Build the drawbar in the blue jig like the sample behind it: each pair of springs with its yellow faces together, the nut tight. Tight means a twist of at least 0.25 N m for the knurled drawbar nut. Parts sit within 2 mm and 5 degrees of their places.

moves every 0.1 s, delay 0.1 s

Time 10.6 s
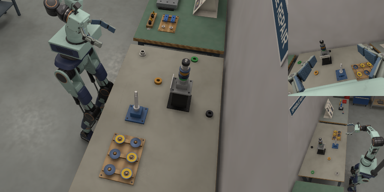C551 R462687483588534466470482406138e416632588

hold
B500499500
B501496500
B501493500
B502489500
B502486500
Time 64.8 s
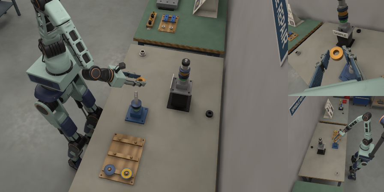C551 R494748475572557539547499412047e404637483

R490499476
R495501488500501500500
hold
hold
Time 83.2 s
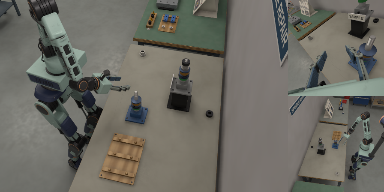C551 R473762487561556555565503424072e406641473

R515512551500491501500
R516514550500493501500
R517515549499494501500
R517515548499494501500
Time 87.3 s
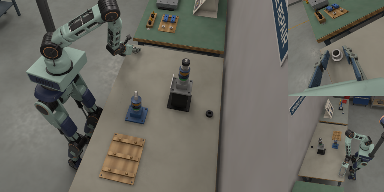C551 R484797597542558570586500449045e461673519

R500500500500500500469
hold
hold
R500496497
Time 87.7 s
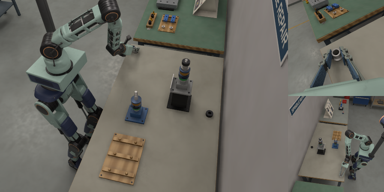C551 R484798597542558570586500449030e461674519

R500491492
R501484480501501499500
R502481469
R502480458501501499500
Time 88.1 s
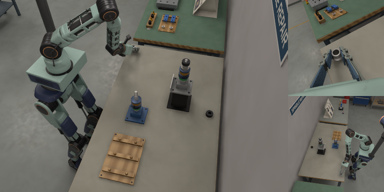C551 R484794593542558570586500448030e459670516

R502482452501502499500e485483459
R502482450501502499500
R503482448501501499500
R502482450501501499500
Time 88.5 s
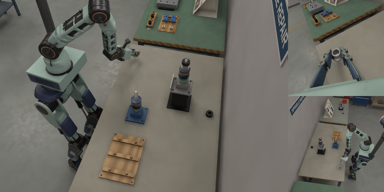C551 R486786573545557569584499446030e452661499

R502481449
R502480450500502499500
R502480450
R502479451500502500500
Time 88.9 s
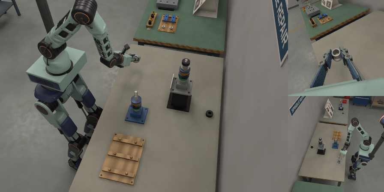C551 R487777550547555569583498444030e439653485

R503478450500503500500
R502477450500504500500
R502477450500504500500
R502478451500505500500
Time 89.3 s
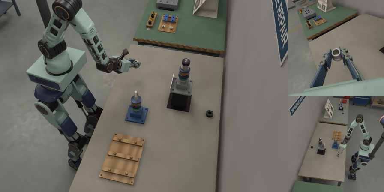C551 R488767528550556566580498441030e424645481

R502478451500505501500
R502477451500506501500
R502477451500507500500
R501478451500509500500
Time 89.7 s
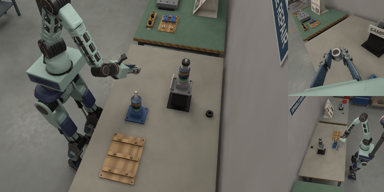C551 R489758507555556562575499434030e414640482

R501479450500510501500
R501480449499511501500
R501483449499512501500
R501487452500513500500
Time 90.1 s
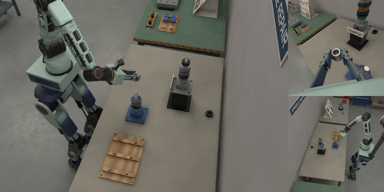C551 R489748484562558553565500424030e407637483

R501491454500513500500
R500496466500510500500
R500499478500507500500
R501499490
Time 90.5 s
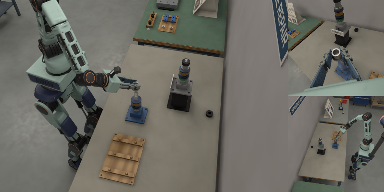C551 R489745465570558541551500414030e405637482

hold
hold
hold
R500504501
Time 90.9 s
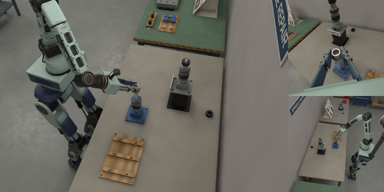C551 R490744463571558539548500412030e405637482

R500509501
R500513501
R500515500
R500518499
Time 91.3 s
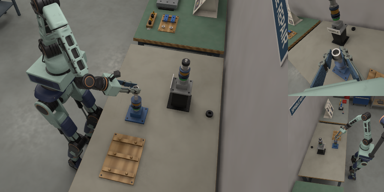C551 R490749463571558539548500412030e406638480

R500521499
R500522500
R500521500
R500515501
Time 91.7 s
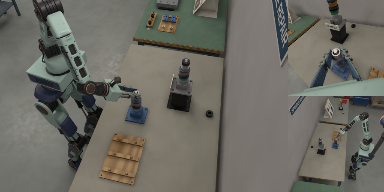C551 R490758463571558539548500412030e410642473

R500510501500500501540
R500505501500500501540
R500502500500500500540
R500501500500500500533
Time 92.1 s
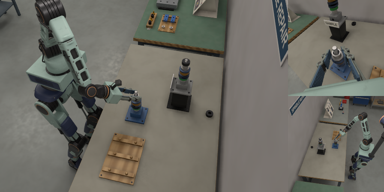C551 R490762463571558539548500412045e412644470

hold
R500500500
hold
hold
hold
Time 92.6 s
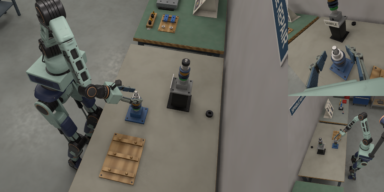C551 R490762463571558539548500412072e412645470

R494499497
R487498491
R482494482
R483490474501500499500
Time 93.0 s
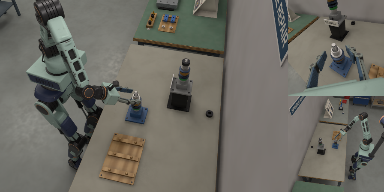C551 R486761460571558539548500412072e411644470

R495485467502500499500
R510484462503501499500
R525488464503501499500
R536493468503501499500
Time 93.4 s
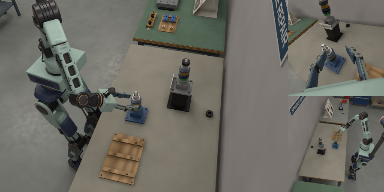C551 R487755445572556540547502412072e410646466

R544499475502501499500
R548505481501502499500
R550510488501502498500
R551514494501503498500
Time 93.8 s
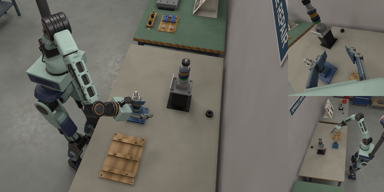C551 R506756435573554542547505412072e418654459

R550517500
R551519505500503499500
R550521508500503499500
R548521511500503499500
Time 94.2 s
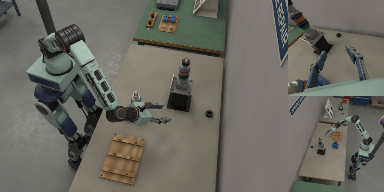C551 R528763436575553541545506411072e429666455

R548521514500503499500
R548522516499504499500
R547522518
R545522520499503499500
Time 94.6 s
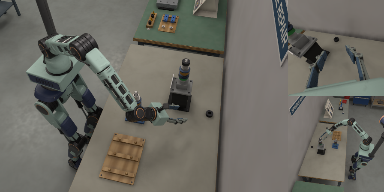C551 R548773442576552538542506409072e441677455

R544522520498504499500
R545522522498504500500
R545522524498504500500
R543521524498505499500
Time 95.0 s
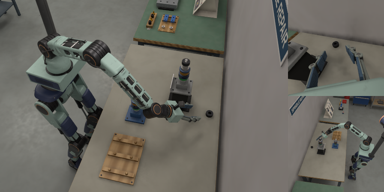C551 R568782451578553535538504408072e452689459

R541520524498505499500
R536519522497504499500
R527514516
R517509510499502500500
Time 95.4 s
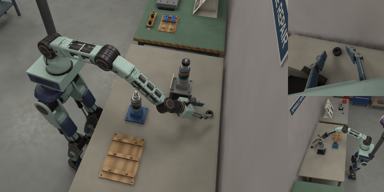C551 R584791461580553529534501406072e461701467

R508504505
hold
hold
hold
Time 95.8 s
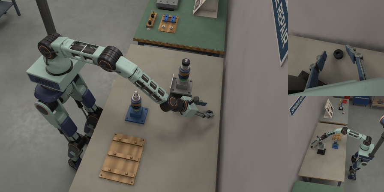C551 R587793463580553528533500405072e463706470

R504505500
R508510501
R509515502
R508516501499500500488
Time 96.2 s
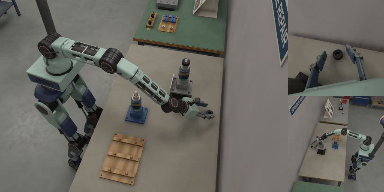C551 R589796463580553528533501405072e464709471

R505513501
R502508500500501499460
R500504499500501499460
R499503499500500500460
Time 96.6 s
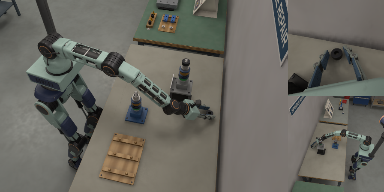C551 R591800463580553527532500405048e466716472

R500501500500500500460
R500501500500500500490
R500501500500500500490
R500501500500500500490
hold
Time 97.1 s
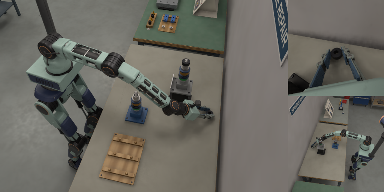C551 R591801463580553527532500405039e465717471

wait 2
R496494499500499501500
R490486498500497501500
R477476494500495500500
R463472492500492500500
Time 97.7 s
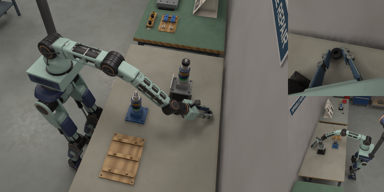C551 R589798463579554529534500406039e465713470

R454471491500491501500
R452473493500490501500
R451473494500491501500e478459491
R452473495500493501500
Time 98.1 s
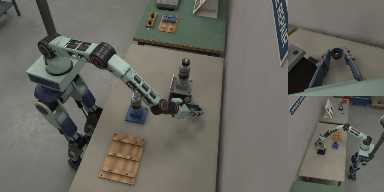C551 R571786459576554537544499410039e456693462

R452472497500494501500
R452471498500495500500
R453472500501496500500
R453471502501496500500
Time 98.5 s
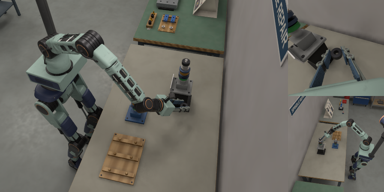C551 R550774457572555542551499414039e444675460

R453470503
R454471504501498500500
R454472505501498500500
R453474506
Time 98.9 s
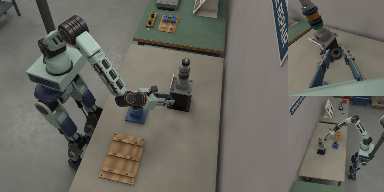C551 R529762458571554545553499415039e431659463

R451474507
R451476508
R450480506
R450484505
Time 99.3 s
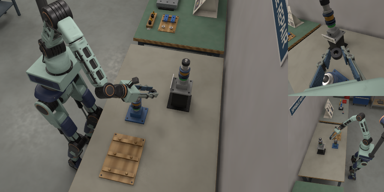C551 R508751461571554545554499416039e417646470

R459490504
R472495503
R486498501
hold
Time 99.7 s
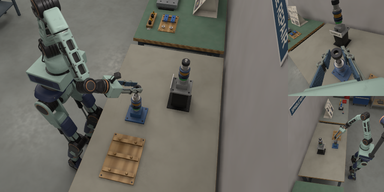C551 R490746462571554545554500416039e407640476

hold
hold
R500505500
R500511500
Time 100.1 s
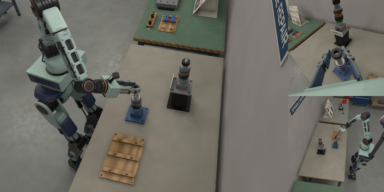C551 R489746462571554546555500416039e407640476

R500516499
R500517499
R500515500
R499511500500500500500
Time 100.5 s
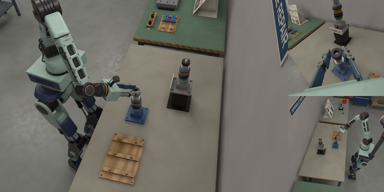C551 R489752462571553546555500416039e409643471

R499505500
R499502500
hold
hold
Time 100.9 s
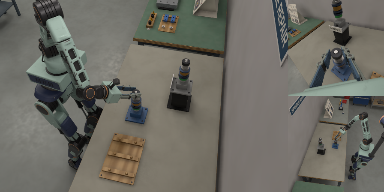C551 R489755462571553546555500416039e410644469

R499500500500500500533
R499499500
hold
hold
hold
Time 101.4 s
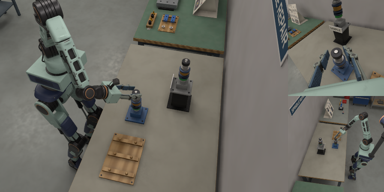C551 R489755462571553546555500416059e410644469

hold
hold
hold
R501500500498500504500
R501500501495500508500
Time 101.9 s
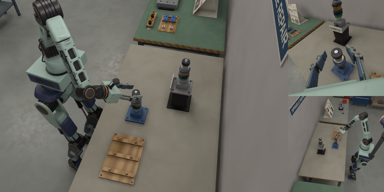C551 R489755462571554546555500416072e410644469

R502500502492500511500
R502500501491500514500
R502500501490500516500
R502501501489500516500
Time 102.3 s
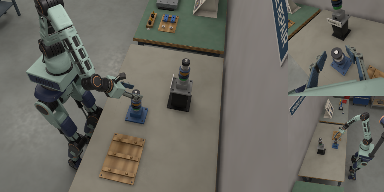C551 R490755463559570539555500416072e410640478

R502501501489500516500
R502501501490500516500
R502501501490501516500
R501501501490501516500
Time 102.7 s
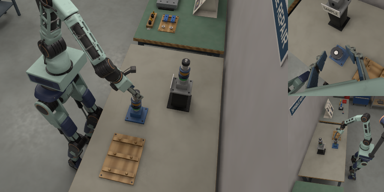C551 R491755463540588526555500417072e411637488

R501501501490500516500
R501501500490500516500
R501501500489500517500
R501501500490501516500
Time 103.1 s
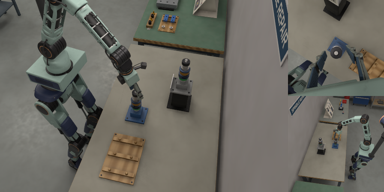C551 R491755463517598512555500417072e416637494

R500501500492501512500
R500501500494500509500
hold
R500500500499500501500
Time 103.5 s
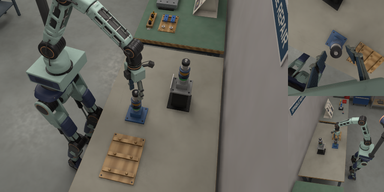C551 R492756464500600500555500416072e424640498

hold
hold
R499500500500492500479
R499500499500482500500
